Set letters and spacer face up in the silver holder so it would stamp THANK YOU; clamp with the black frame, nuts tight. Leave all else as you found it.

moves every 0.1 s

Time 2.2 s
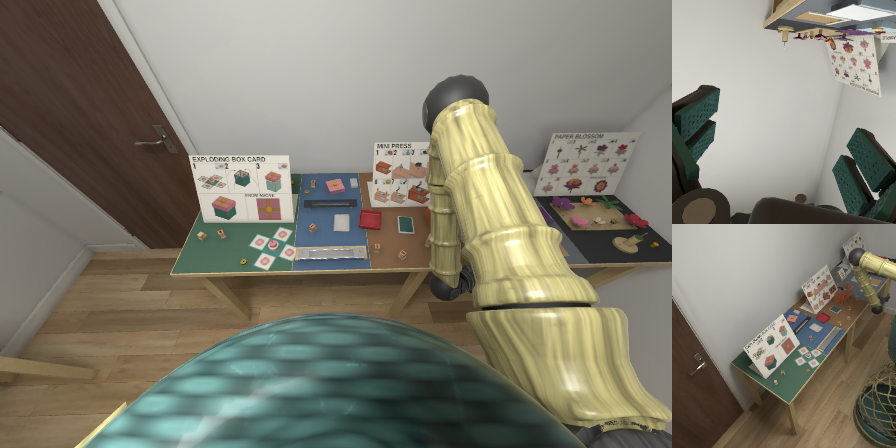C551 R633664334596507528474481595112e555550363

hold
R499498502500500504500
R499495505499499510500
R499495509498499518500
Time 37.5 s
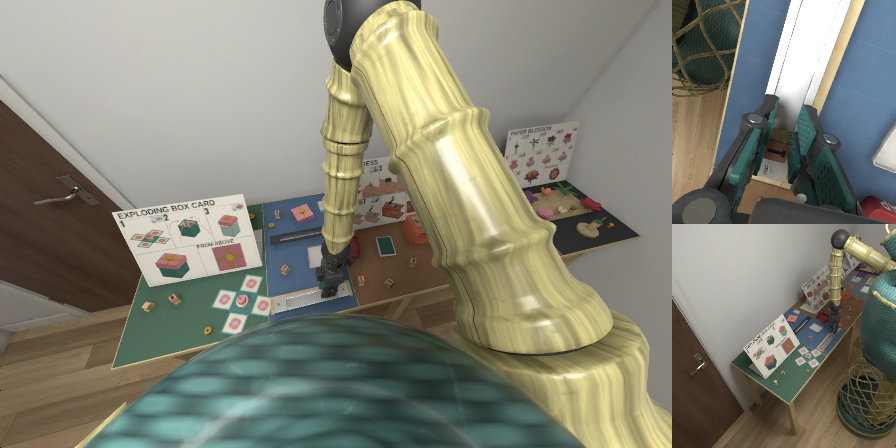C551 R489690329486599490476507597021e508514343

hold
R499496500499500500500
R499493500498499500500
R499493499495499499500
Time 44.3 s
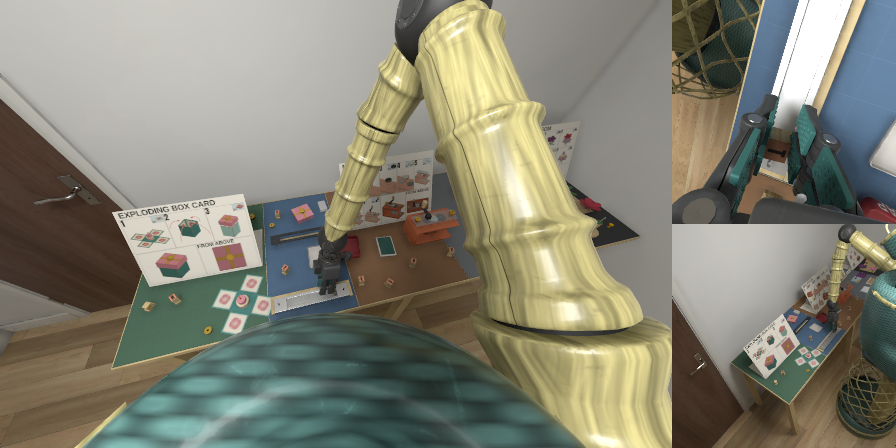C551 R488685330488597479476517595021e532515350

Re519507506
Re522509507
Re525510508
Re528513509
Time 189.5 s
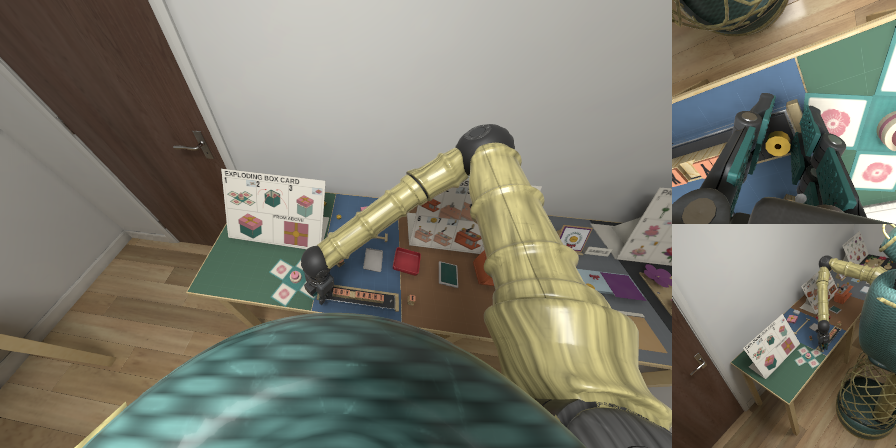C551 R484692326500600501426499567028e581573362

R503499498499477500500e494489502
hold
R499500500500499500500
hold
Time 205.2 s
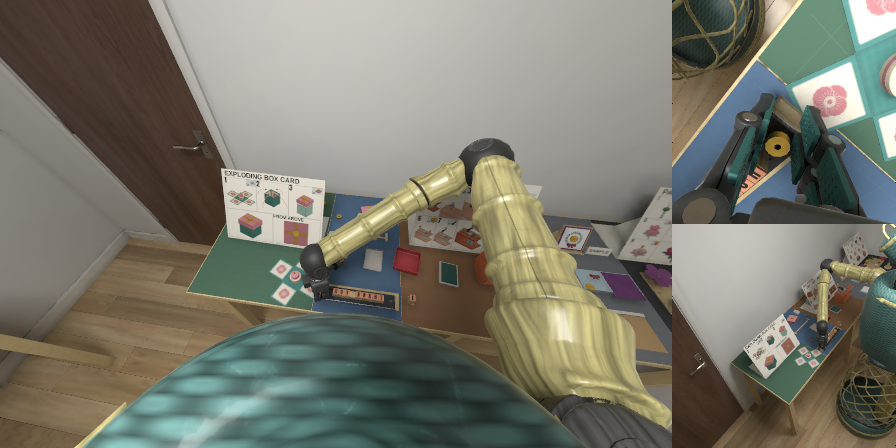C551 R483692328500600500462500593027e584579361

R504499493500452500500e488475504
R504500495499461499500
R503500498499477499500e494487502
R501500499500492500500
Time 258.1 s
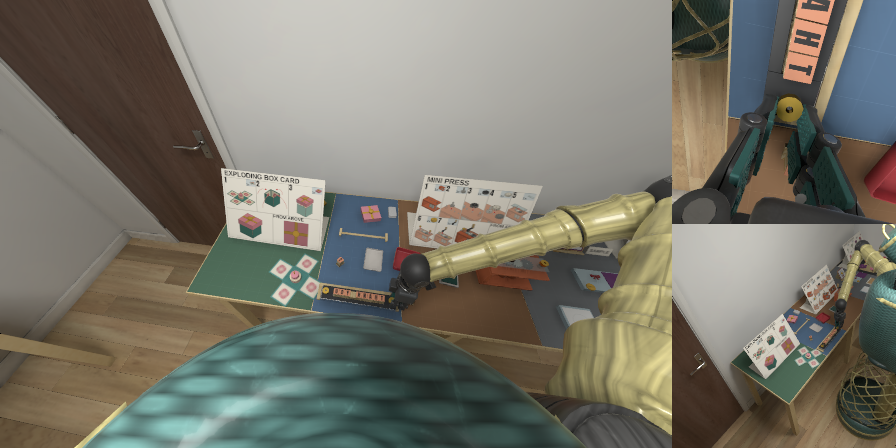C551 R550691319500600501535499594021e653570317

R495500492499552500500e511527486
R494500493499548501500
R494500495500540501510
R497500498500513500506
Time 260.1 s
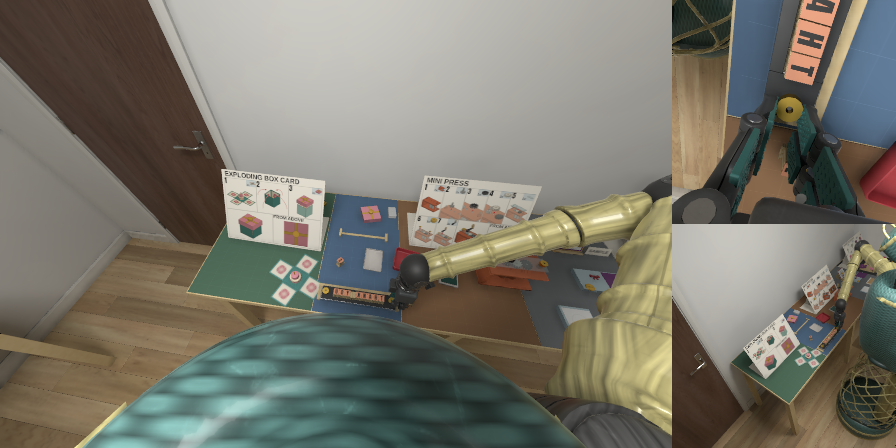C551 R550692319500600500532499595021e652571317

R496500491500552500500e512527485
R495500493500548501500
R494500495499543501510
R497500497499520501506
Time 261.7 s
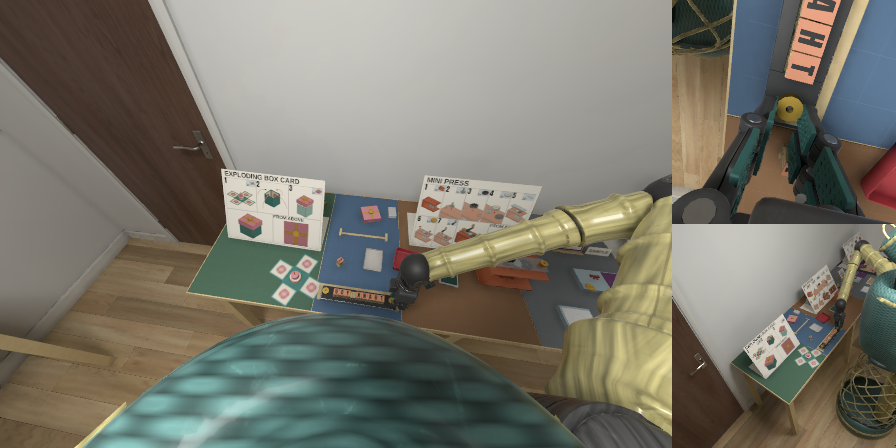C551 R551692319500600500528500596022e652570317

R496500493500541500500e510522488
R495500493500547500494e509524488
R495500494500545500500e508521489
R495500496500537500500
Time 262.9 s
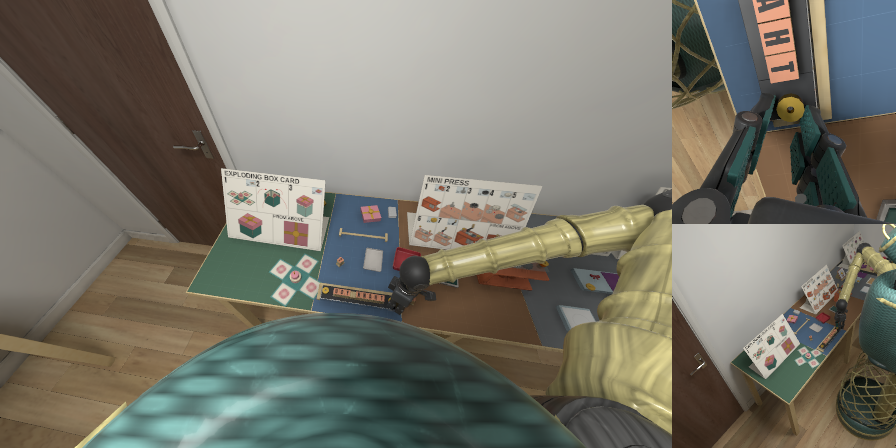C551 R550692318500600500552500586028e655576313

R503499508500449500500
R501499509500447500500e484472518
R499500509500446499500e482475520
R498500509500447499500e479473522
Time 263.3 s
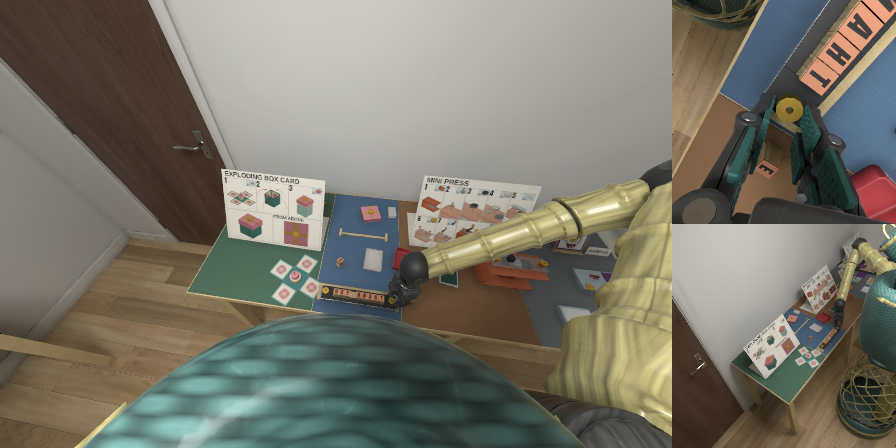C551 R550692322500600500474500597028e649565321

R497500508500452500500e477473521
R497499506500460500500e479475518
R497499503500476500500
R498499501500491500500
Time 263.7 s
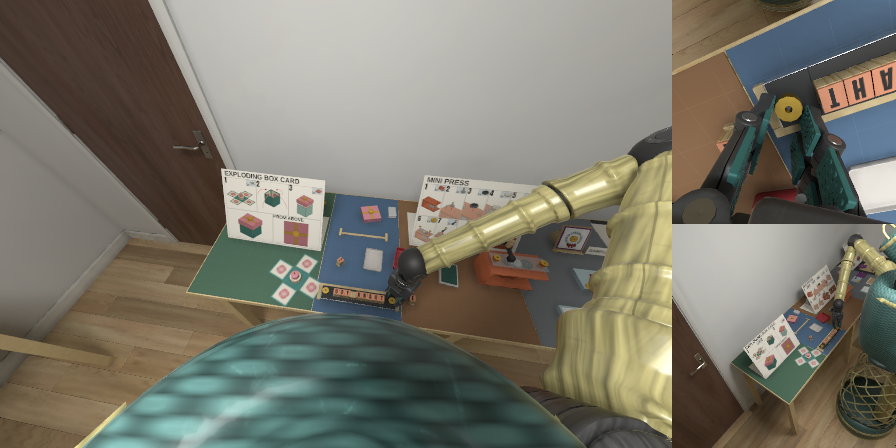C551 R549692324500600500432500573028e641556328

hold
hold
R500500499500501500484
R500500499500503500500
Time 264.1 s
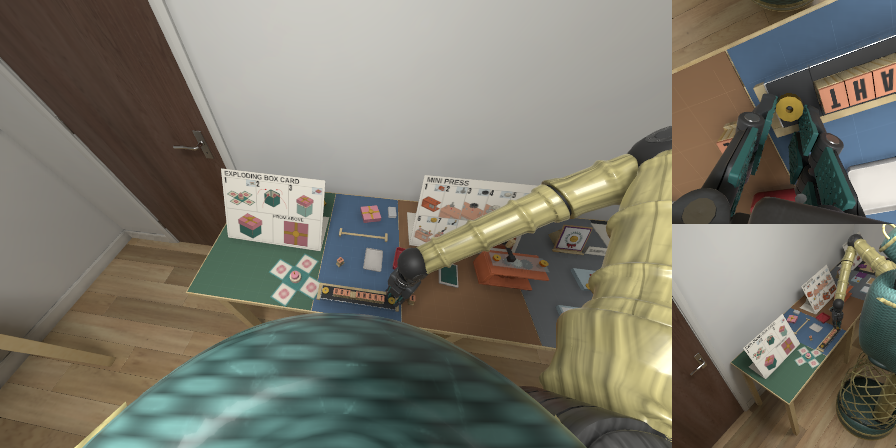C551 R549692324500600500432500574023e640555328

R501500498500511500500
R502500497500521500500
R502500496500530500500e517518486
R502500495500534500500e518521484
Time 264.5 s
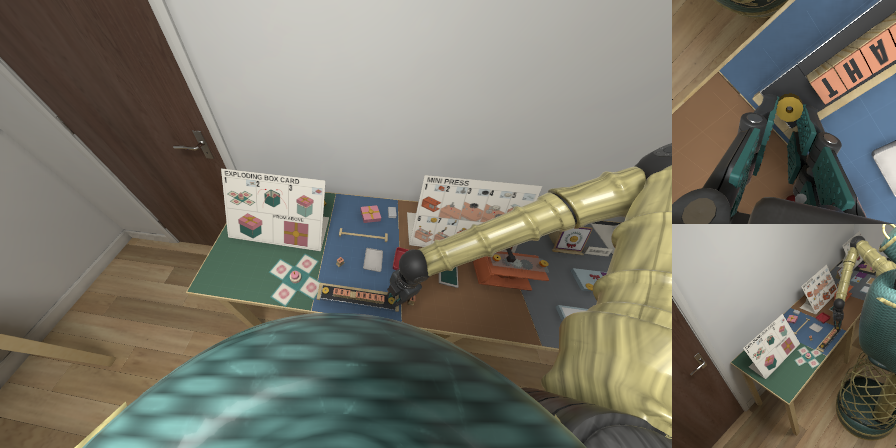C551 R550692322499600500462500592021e645560324

R502500494500535500500e516521484
R501500494499535500500e515519485
R500500495499527500500e509514490
R499500497500517500500e505508495
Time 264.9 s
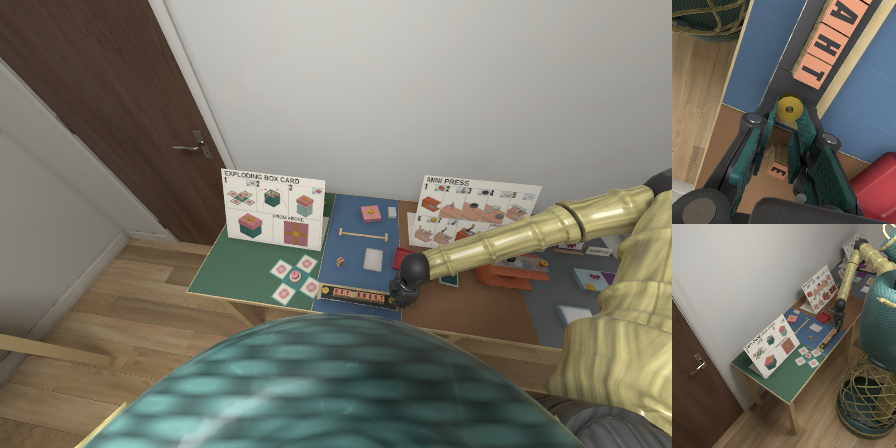C551 R550692320500600500504500600021e651567319

R499500498500513500500
R499500501500496500500
hold
hold
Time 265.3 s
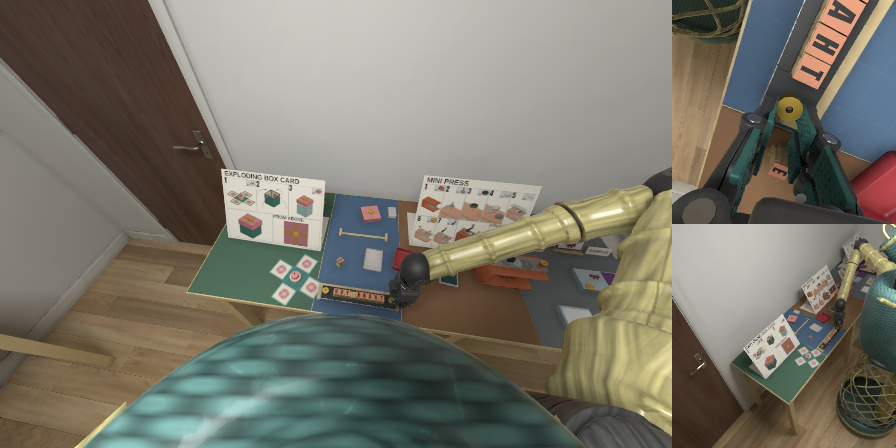C551 R551692320499600500503500600021e651567319

hold
hold
R500500499500504500500
R500500498500508500500
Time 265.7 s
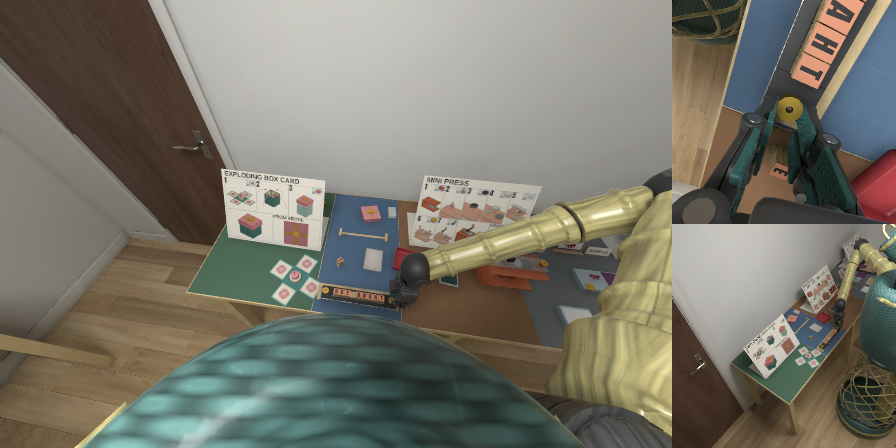C551 R551692320499600500506500600021e651568318

R500500498500507500500
hold
hold
R500500500500501500510
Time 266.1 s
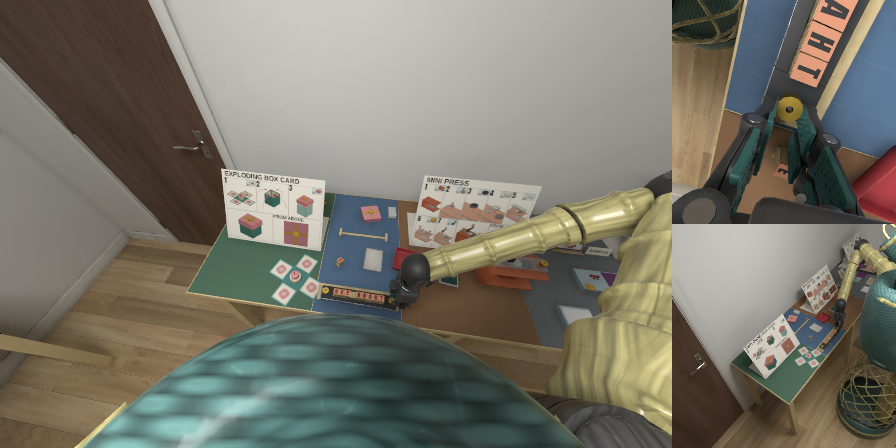C551 R551692320499600500510500599021e652568318

R500500500500501500506
hold
hold
R499498500e500501499
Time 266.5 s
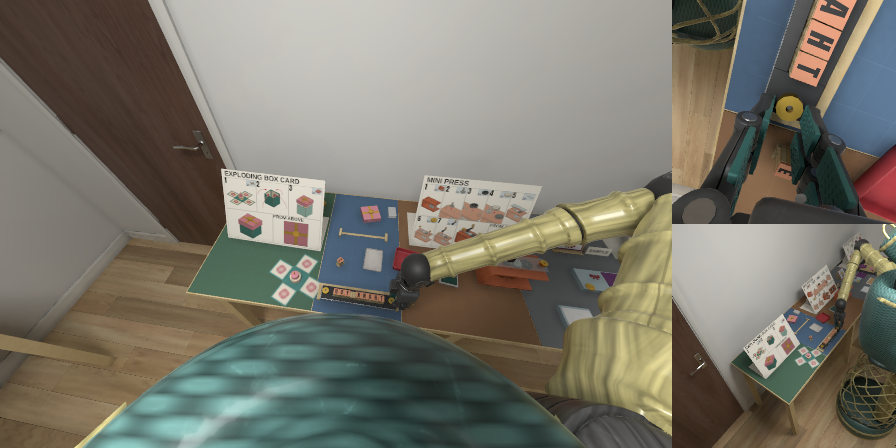C551 R551692320499600500511500599027e652568318

R499493500e501497498
R499488501e503494496
R495484504500498500500e498490501
R489485508500494501500e494490506
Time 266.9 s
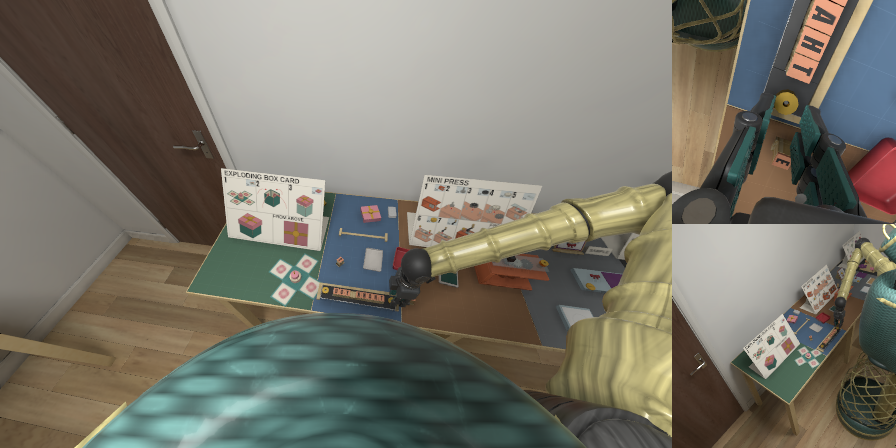C551 R549686321499600501509499600027e652566317

R478489517501490503500
R467493526502486504500
R458496533504483504500
R451498536505481505503e461495536
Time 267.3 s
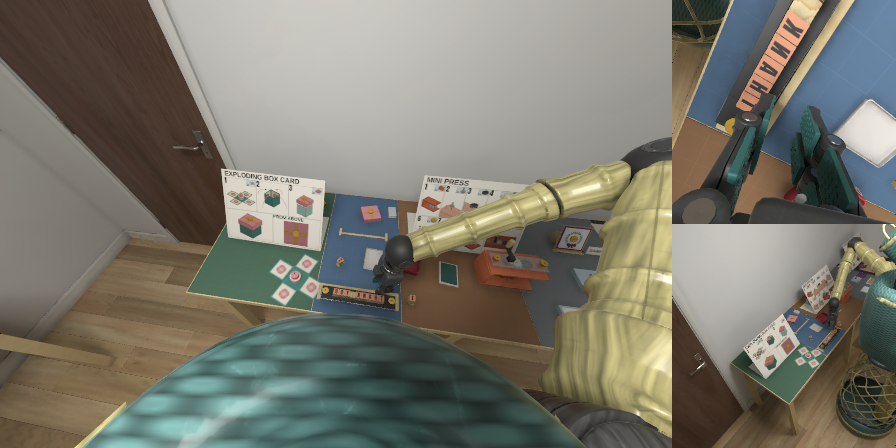C551 R534684333493600504486495599028e641561328

R446498534505480505500e457498536
R444498528505481504500e452499536
R442497512505483500500e445499538
R442496493503485497500e435498538
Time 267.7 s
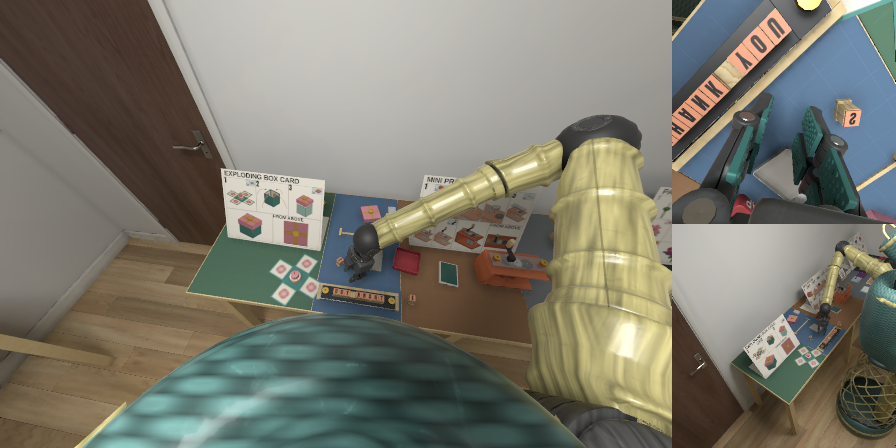C551 R509683341489599507460489591030e620560345

R444497478500488494500e430500536
R449499471497491493500e430502531
R458503473496492494500e438505523
R466505479496493496500e450505516
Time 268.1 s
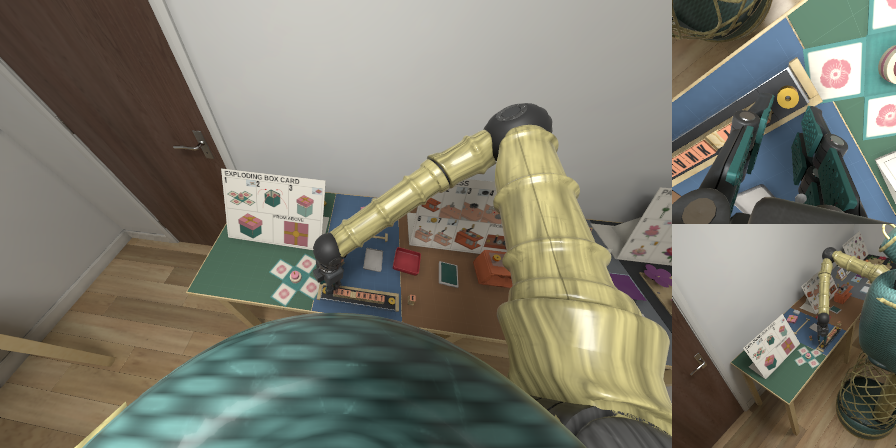C551 R489683331498600502447497585030e590561359

R476508486497494497500e465509510
R486508493498495498500e479507506
R495506496
hold
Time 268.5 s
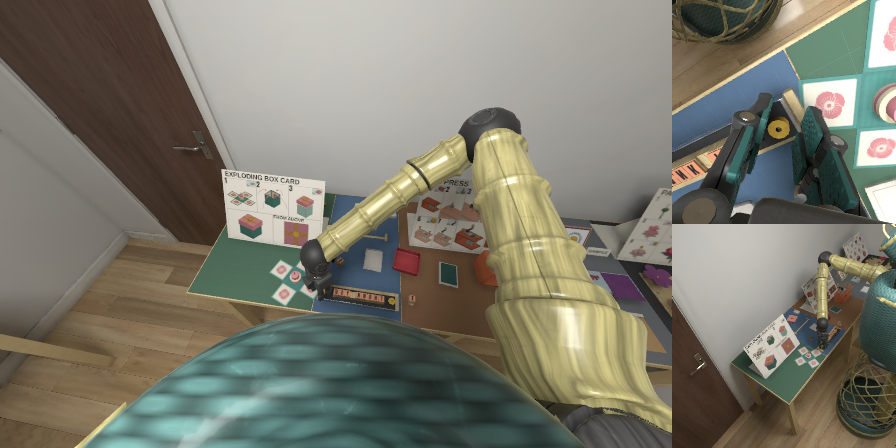C551 R484687328501600499442501582030e579564362

R500500500
hold
hold
hold
R500507499
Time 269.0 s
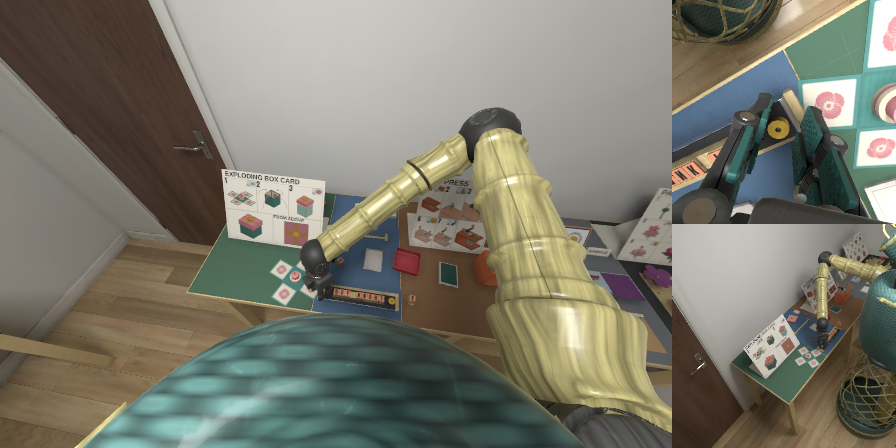C551 R484687328500600499442501582030e579564362

R499514498
R499515498
R500511499
R500506500501500501500
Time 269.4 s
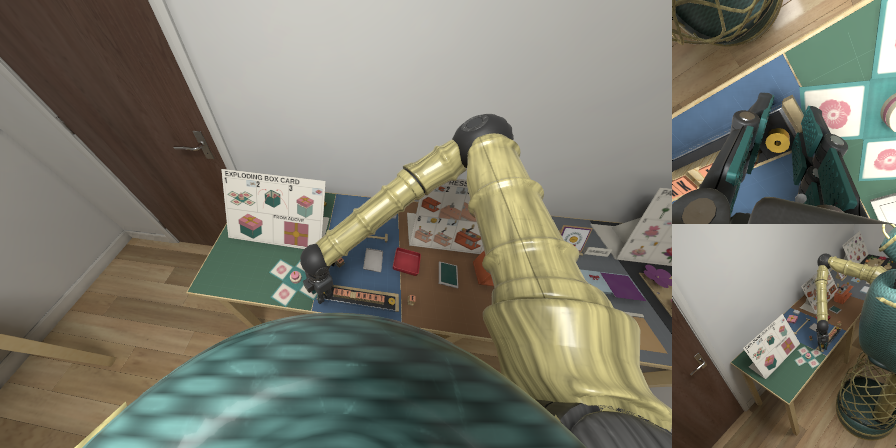C551 R484692327501600499442501582030e577568362

Re503506499
R500500499500500500500
hold
R500499500500500500481
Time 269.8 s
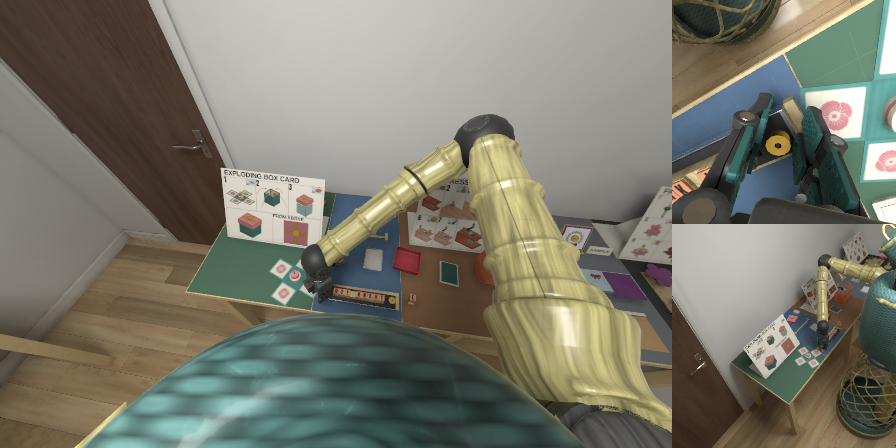C551 R483691327500600500442500582030e578568362

hold
R500500500500502500500
R499500501500511500500
R498500503500520500500
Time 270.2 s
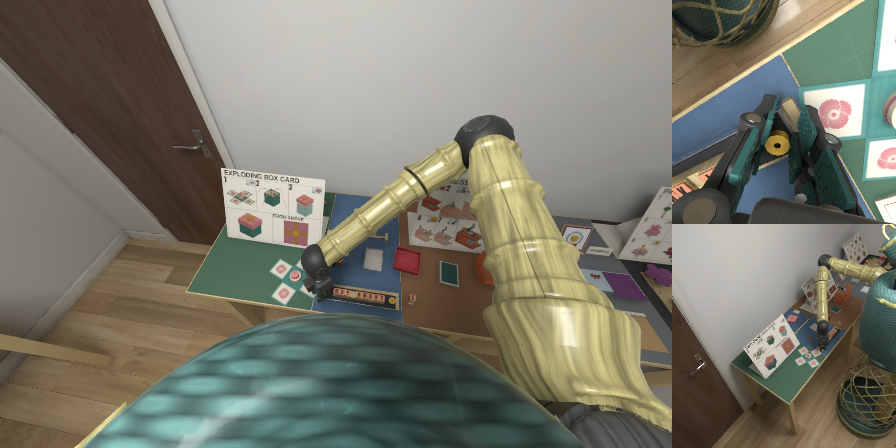C551 R483691328500600500448500586023e579569362

R498500504500527500500e509513499
R498500504500531500500e512516498
R499500504500532500500e513518497
R499500505500533500500e513516497
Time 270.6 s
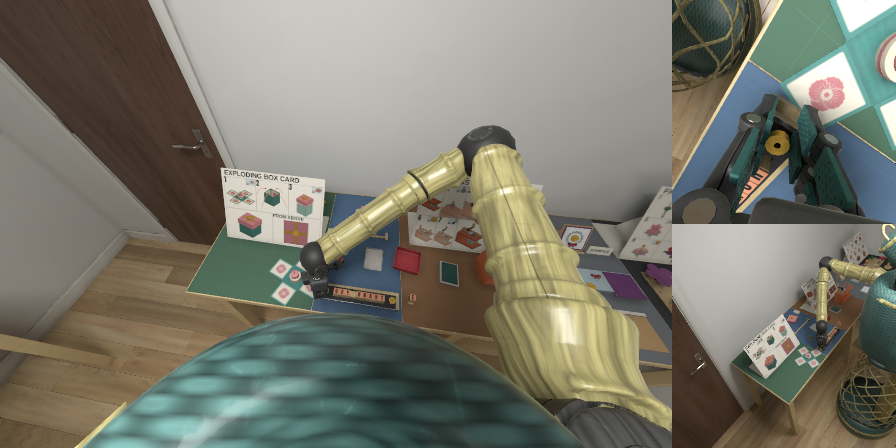C551 R483691329500600500489500599023e583575361

R500500505500533500500e511516496
R501499505500533500500e510514496
R501499505500533500500e512514496
R502499504500533500500e512516495
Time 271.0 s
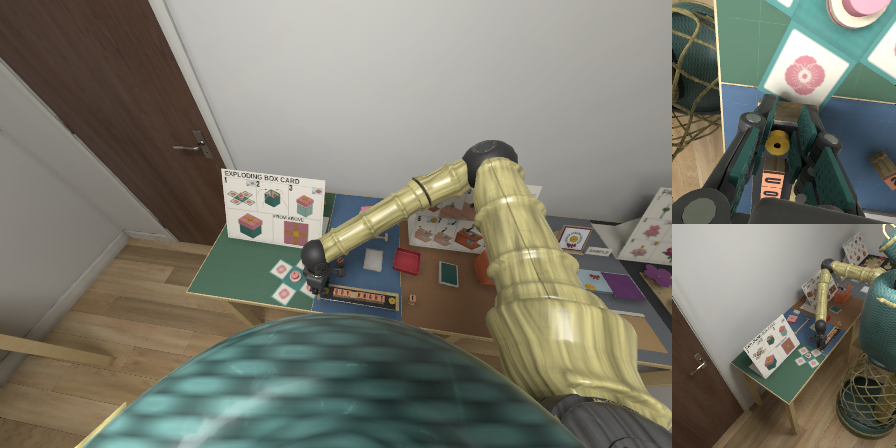C551 R483692332500600500539500592023e588582360

R502499504500532500500e512515495
R503499504500532500500e512513495
R503499503500533500500e511512495
R504499503500533500500
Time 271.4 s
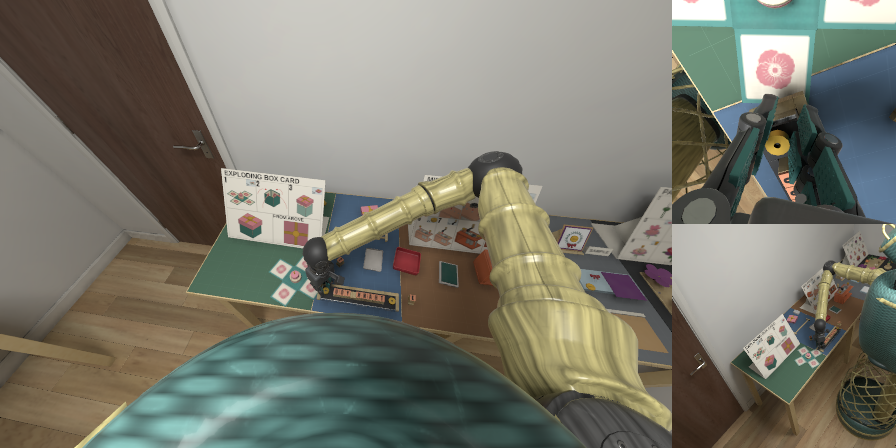C551 R484692333500600500578500563023e593588357

R503499502500529500500e510512495
R503499501500524500500
R502499500500514500500
hold
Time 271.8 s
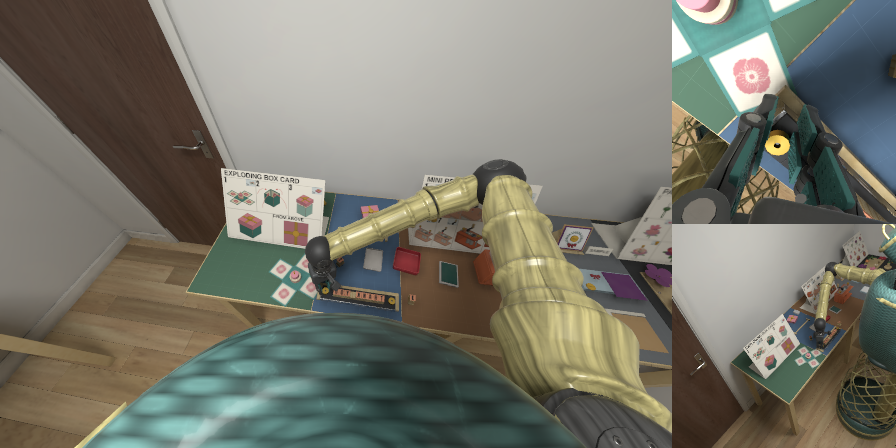C551 R486692334500600500594500533023e596592356

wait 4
R499499499
hold
hold
hold
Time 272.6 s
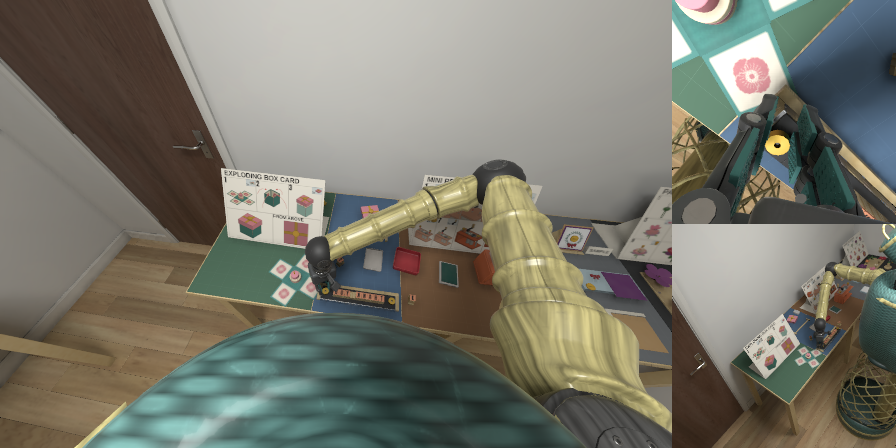C551 R486692334500600500594500533023e596592356

R497499498500484500510e495496502
R495499497500467500505
R494499496500456500500e484480508
R494499495500450499500e482478509
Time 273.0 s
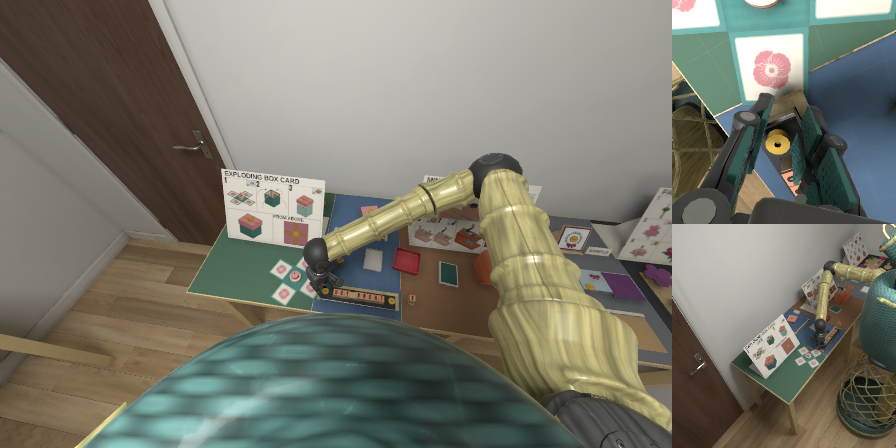C551 R484692333500600500572500569028e592587358

R496500493500448499500e482479508
R497499492500448500500e482476507
R498499492499447500500e482476506
R500499492500447500500e482475505
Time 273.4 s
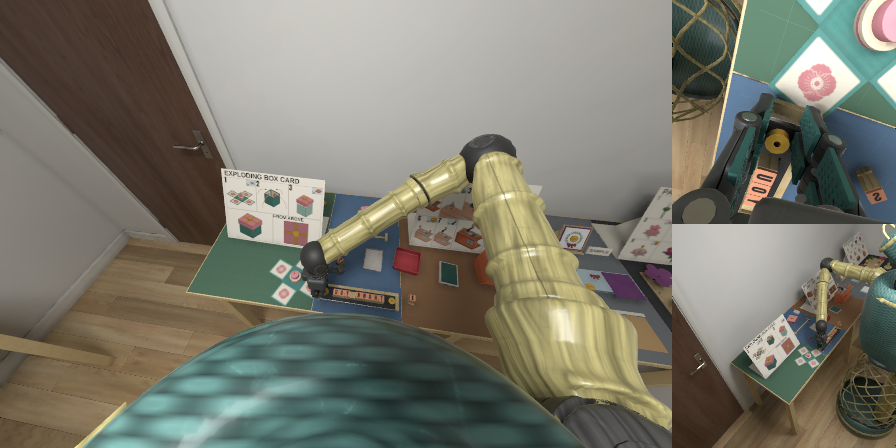C551 R482692330500600500501500600028e584577361

R502500492500447500500e483476504
R504500493500448500500e483475503
R504499494500453500500e484477502
R504499495500461500500e488481501
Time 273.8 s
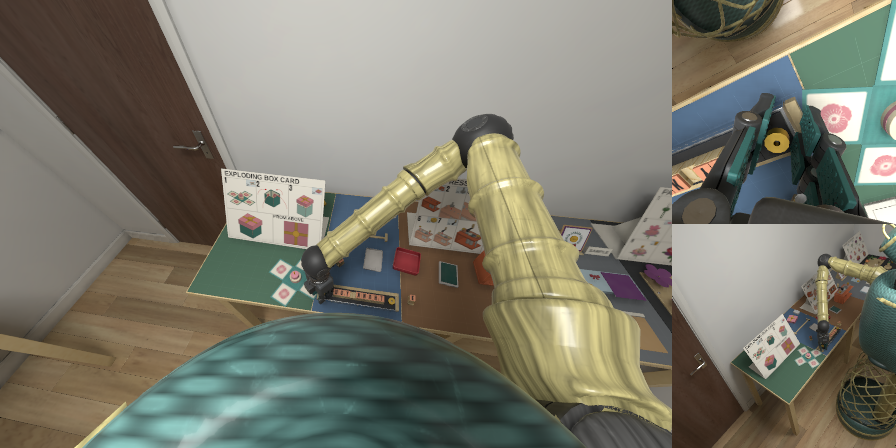C551 R484692327500600500437499578028e577567363

R503499498499477500500
hold
hold
hold
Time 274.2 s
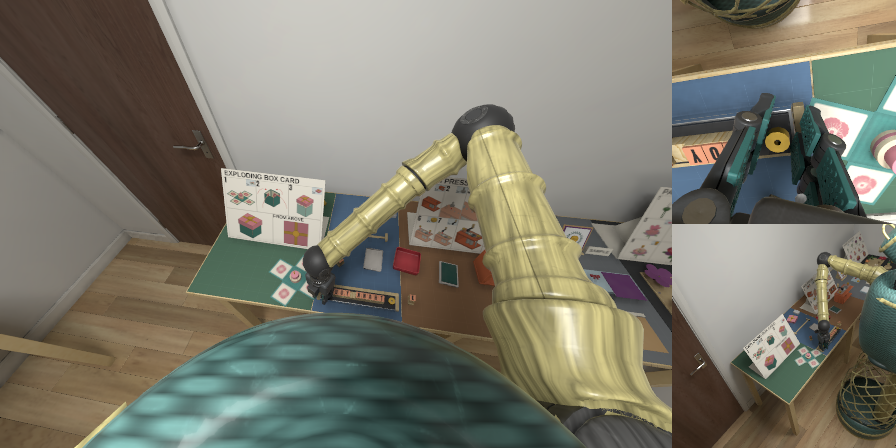C551 R485692326500600500418500557028e575563363

hold
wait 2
R499501500
hold
hold
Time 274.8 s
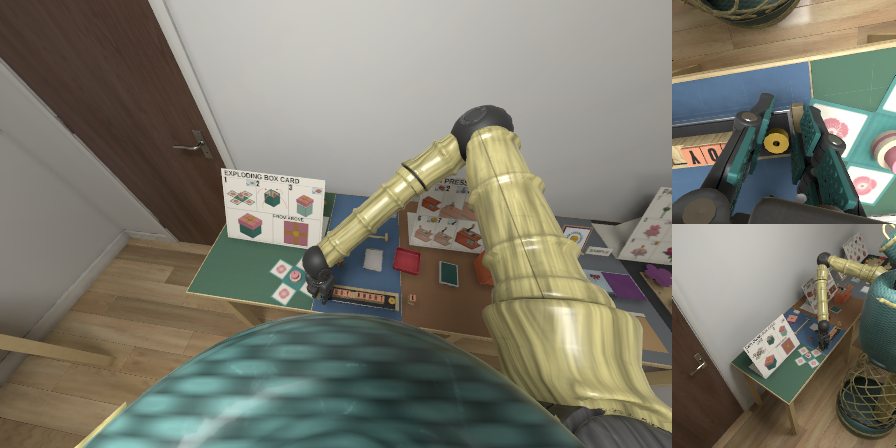C551 R484692326500600499418500558028e575563363

hold
R500500500501500500484
R500500500501502500500
R499499501500511500500
R497499502500520500500e506512499
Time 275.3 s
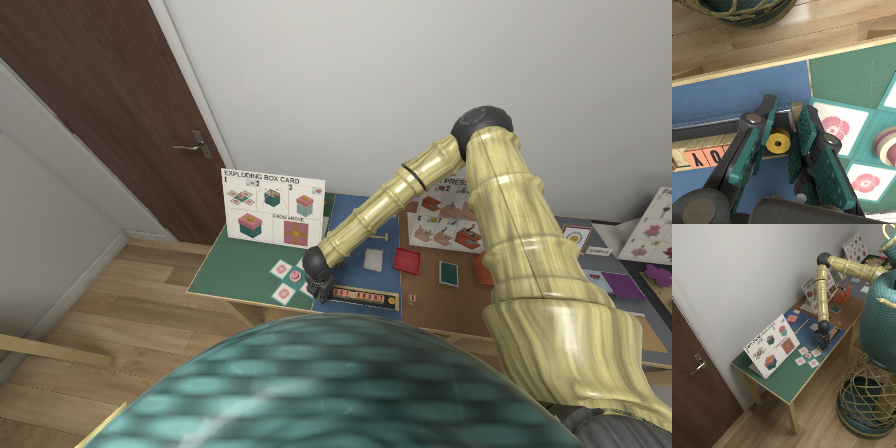C551 R484692326500600500423500563022e575564363

R497499503500528500500
R496500503500532500500e512517499
R496500504500534500500e512519499
R497500504500535500500e511516498
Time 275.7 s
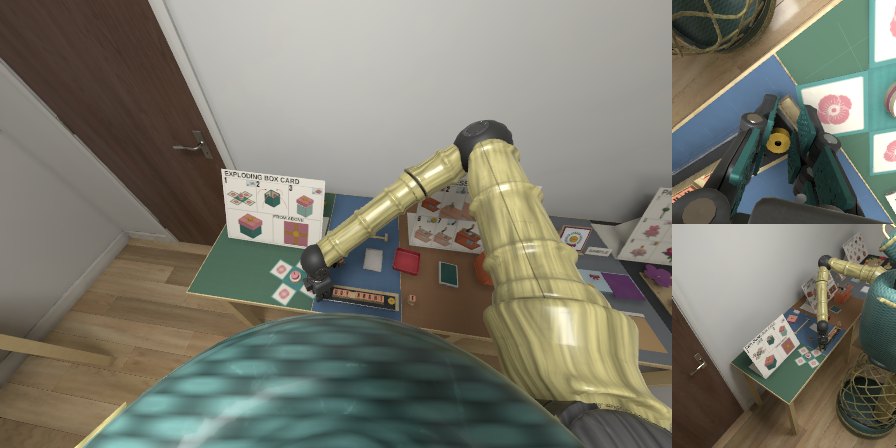C551 R483692328501600500458500591021e580572362

R498499505500535501500e513515497
R498499505500534501500e513518496
R499500505500534500500e511518496
R499500505501533500500e511514497
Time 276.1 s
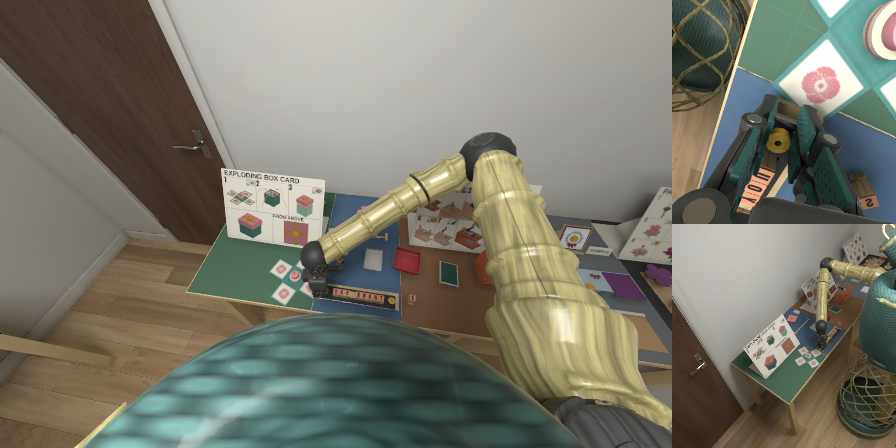C551 R483692330500600499509501600021e585579361

R500499503501525500500e510512497
R500499502500516500500
R500499502500512500500
R500499502500512500500
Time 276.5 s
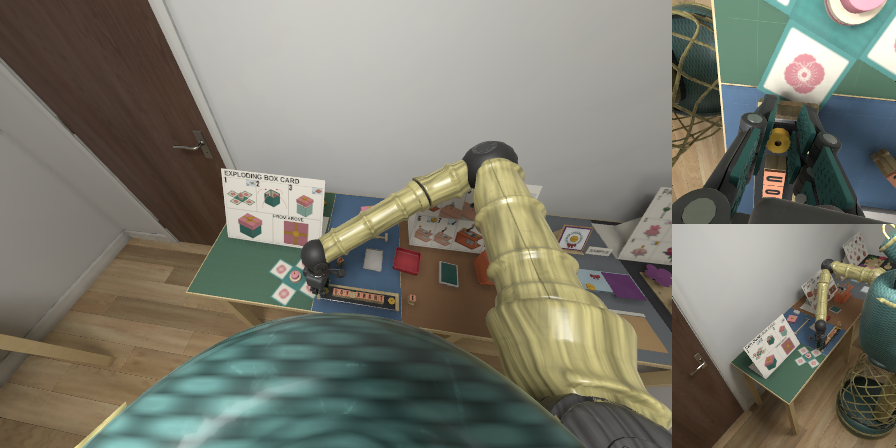C551 R483692331500600500537500593021e588582360

R500499501500512500500
R500499501500512500500
R500499501500512500500e505507498
R500499501500512500500
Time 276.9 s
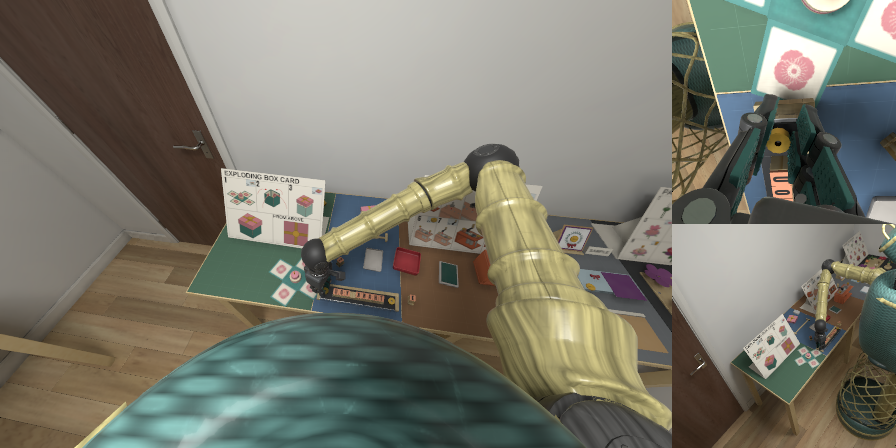C551 R483692332500600500553500585021e589584359

R500499501500512500500
R500499501500512500500
R500499501500512500500e506506498
R500499501500512500500
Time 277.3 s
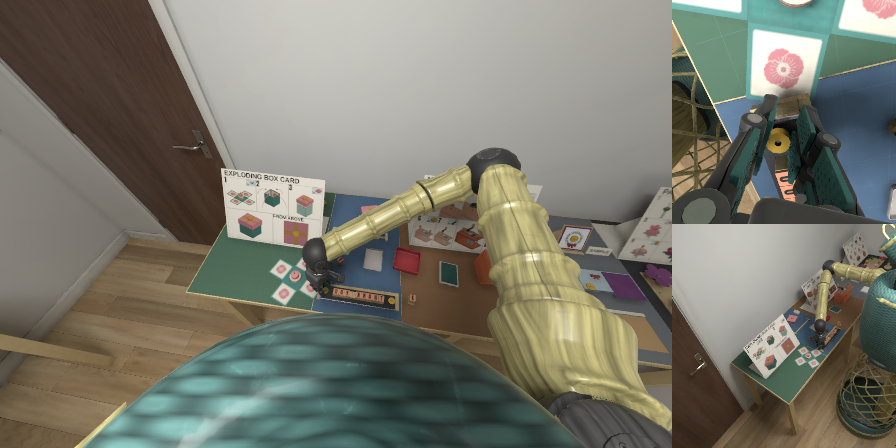C551 R484692333500600500565500576021e591586358

R500499501500512500500
R500499501500512500500
R500499501500512500500e506508497
R501499501500512500500
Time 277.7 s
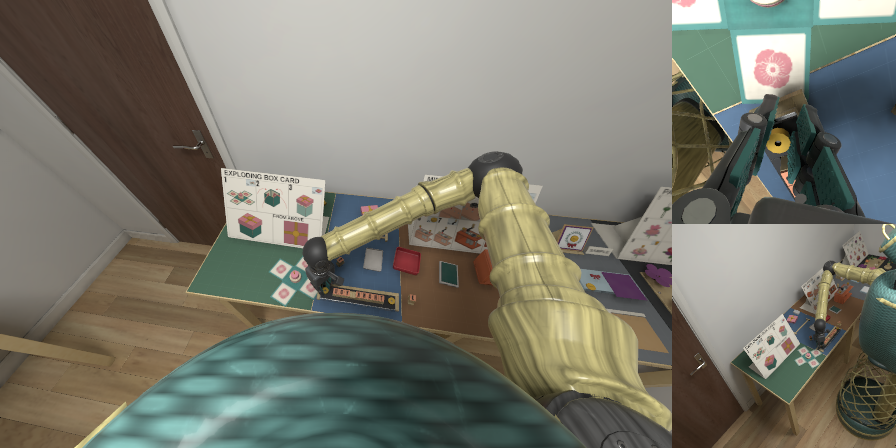C551 R484692333500600500578500563021e593588357

R500500500500500500500
hold
R499500499500497500500
hold
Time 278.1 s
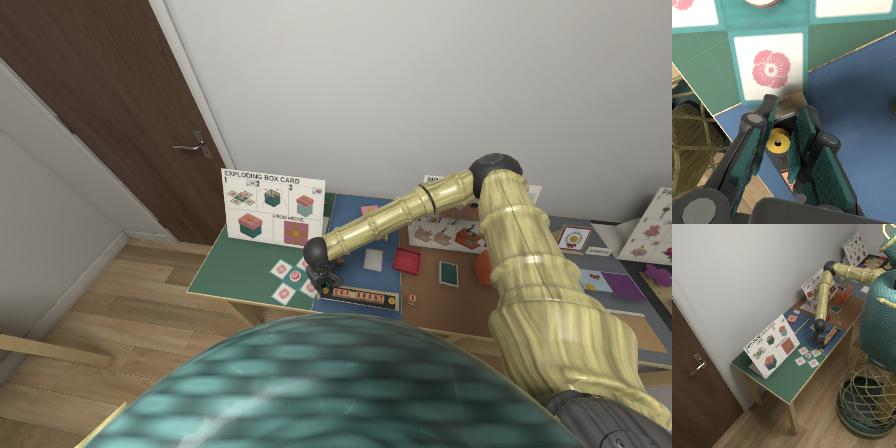C551 R484692333500600500578500562021e593588357

hold
R500500500500504500500
R501500500500508500500
R501500500500507500500
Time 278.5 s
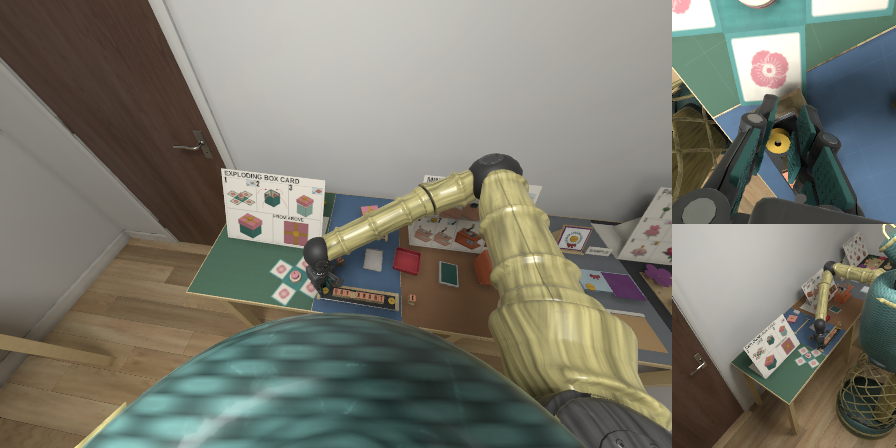C551 R485692334500600500581500558021e593589357

hold
hold
R500500500500501500510
R500500500500501500506
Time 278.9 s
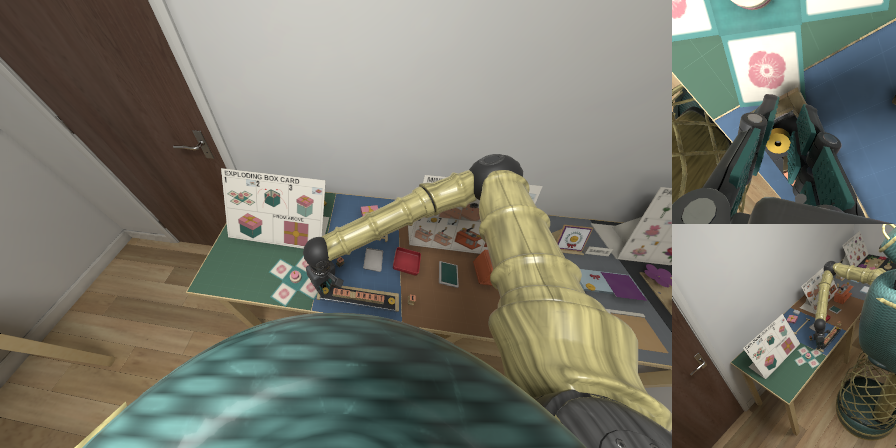C551 R485692334500600500582500557022e594589357

hold
hold
R500499500
R500494500
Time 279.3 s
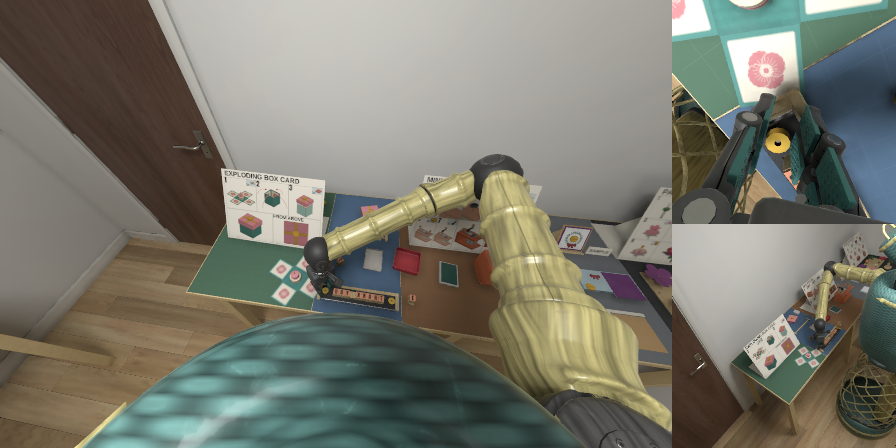C551 R485692334500600500583500556027e594589357

R500487500e502494500
R499482499e504492500
R499477499502501501500e505487500
R497469502506502504500e508482499
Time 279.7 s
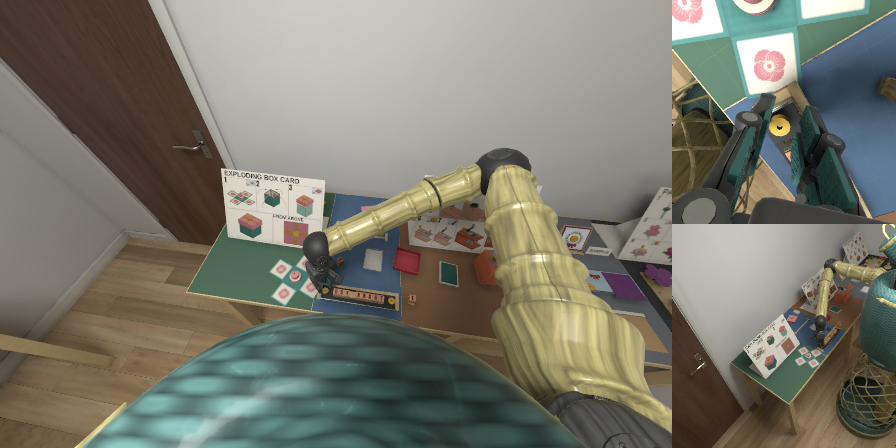C551 R485683334499600502584500555027e595585357

R495461504509503505500e510479499
R492453510509503504500e502472500
R490448515508502502520e497464502
R493446511507500502500e501463499
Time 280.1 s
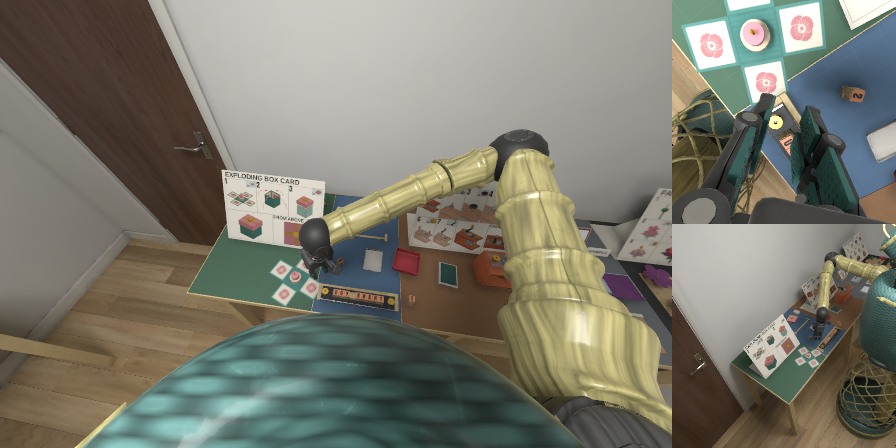C551 R481663338494599515585497552027e597573357

R499448502506498503536e509466495
R505454494505497504500e515473492
R508464490505497505540e520479491
R507479490504498505524e519490492
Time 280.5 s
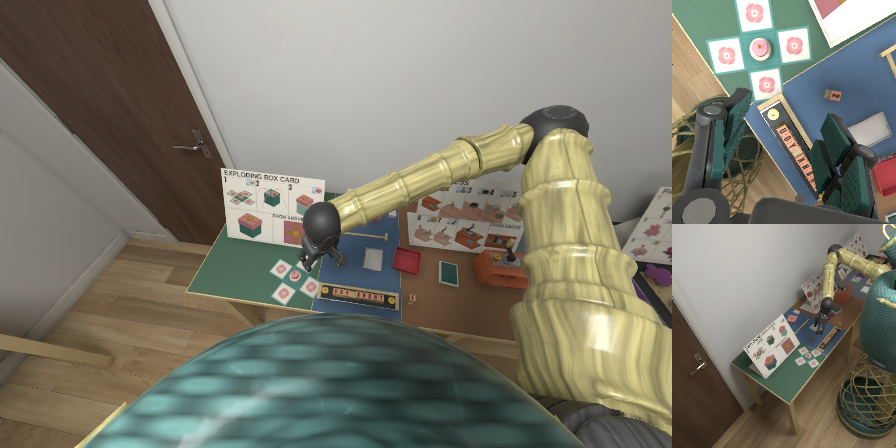C551 R483643336486596523583499555070e603560354

R504489492504499505500e514497494
Re506502497
R500500498
hold
